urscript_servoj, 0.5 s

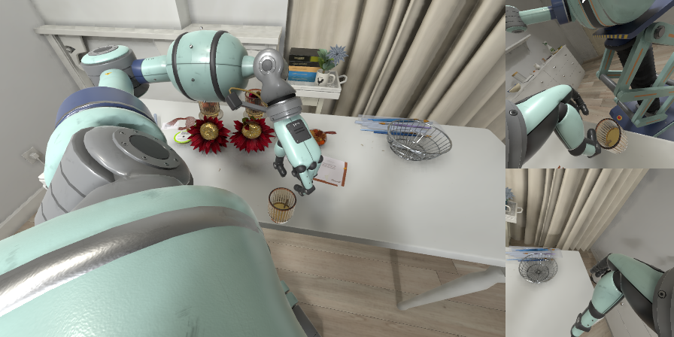R joints 111 9 -80 66 -108 90 -124, 645 6 348, 0 0 -100, 100 0 0, 96, tips 15 -12 123, 21 106 124, 4 106 125, -13 107 122. L joints 45 86 -39 138 119 -68 -47, 303 239 124, 0 -3 -100, 7 100 -3, 19, tips 17 -23 106, 17 -69 108, 7 -44 71, -10 -40 64. Torso joints 262. Camera 91 66 457, 38 56 -74, 82 -57 -1
servoj([1.9418, 0.1568, -1.3904, 1.1583, -1.8851, 1.5770, -2.1684]) # right
rq_move(0) # right
set_thumb([0.015, -0.012, 0.123]) # right
set_index([0.021, 0.106, 0.124]) # right
set_middle([0.004, 0.106, 0.125]) # right
set_ring([-0.013, 0.107, 0.122]) # right
servoj([0.7794, 1.4949, -0.6869, 2.4014, 2.0759, -1.1828, -0.8286]) # left
rq_move(206) # left
set_thumb([0.017, -0.023, 0.106]) # left
set_index([0.017, -0.069, 0.108]) # left
set_middle([0.007, -0.044, 0.071]) # left
set_ring([-0.010, -0.040, 0.064]) # left
set_torso([0.262])

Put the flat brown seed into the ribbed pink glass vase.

servoj([1.9422, 0.1570, -1.3902, 1.1593, -1.8849, 1.5775, -2.1678]) # right
servoj([0.9612, 1.2817, -0.6244, 2.2838, 2.0911, -1.4057, -0.6520]) # left
rq_move(176) # left
set_thumb([0.016, -0.016, 0.107]) # left
set_index([0.016, -0.077, 0.108]) # left
set_middle([0.007, -0.044, 0.074]) # left
set_ring([-0.010, -0.040, 0.066]) # left
